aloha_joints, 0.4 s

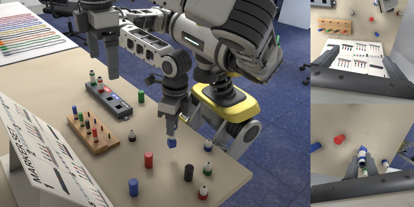R joints 101 -15 -93 90 -80 84 -21, 278 156 112, 1 0 -100, -82 -58 -1, 20. L joints 129 24 -100 75 -57 106 -128, 450 121 351, 0 0 -100, 0 100 0, 110. Torso joints 343. Base. Camera 609 627 601, -41 -71 -57, -87 50 1
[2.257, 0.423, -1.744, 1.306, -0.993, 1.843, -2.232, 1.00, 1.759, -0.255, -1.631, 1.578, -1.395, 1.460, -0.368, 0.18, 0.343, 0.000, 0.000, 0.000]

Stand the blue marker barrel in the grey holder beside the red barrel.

[2.258, 0.421, -1.744, 1.303, -0.992, 1.846, -2.233, 1.00, 1.810, 0.062, -1.600, 1.870, -1.348, 1.489, -0.480, 0.09, 0.342, 0.000, 0.000, 0.000]
